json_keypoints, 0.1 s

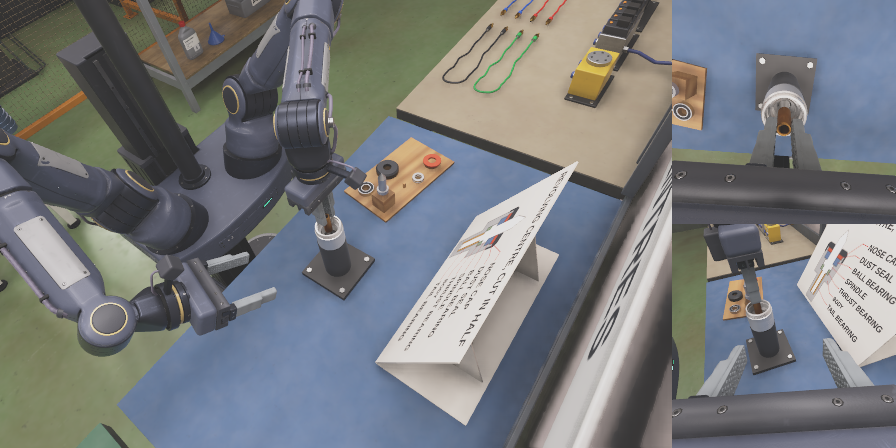R 467 -184 244, 24 86 -45, 96 -27 0, 80. L 461 3 200, 0 0 -100, 0 -100 0, 15. Base. Camera 850 -328 832, -45 41 -79, 79 60 -14
{"right": {"points": [438.7, -287.1, 298.9, 418.9, -170.8, 244.7, 514.9, -197.2, 244.2]}, "left": {"points": [460.8, 3.0, 319.6, 460.7, -14.3, 199.6, 460.7, 20.5, 199.6]}, "base": [0.0, 0.0, 0.000]}

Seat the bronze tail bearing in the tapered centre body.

{"right": {"points": [438.7, -287.3, 299.0, 418.9, -170.9, 244.7, 514.9, -197.4, 244.3]}, "left": {"points": [461.4, 1.7, 312.5, 461.2, -11.7, 192.4, 461.2, 16.3, 192.5]}, "base": [0.2, -0.2, 0.000]}
